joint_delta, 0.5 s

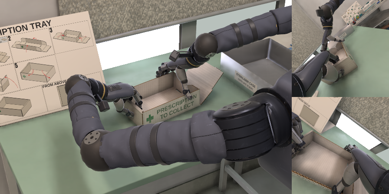R joints 91 19 -105 89 55 -60 86, 613 2 55, -1 14 -99, 100 1 0, 96, tips 15 -38 106, 22 129 107, 4 129 109, -12 129 106, -30 122 88. L joints 60 39 -60 64 122 -73 -81, 591 169 38, 1 -37 -93, 0 93 -37, 3, tips 16 -41 122, 22 -59 124, 4 -59 124, -10 -44 57, -22 -42 51. Torso joints 676. Base. Camera -472 782 882, 72 -44 -54, -54 -84 -1

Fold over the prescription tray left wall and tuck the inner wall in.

R496496499490500505496500t499500499i499501500m500500500r500498502l499500500 L493483485466496505484497t504468481i498518491m500514492r500501498l500500500 B500500500
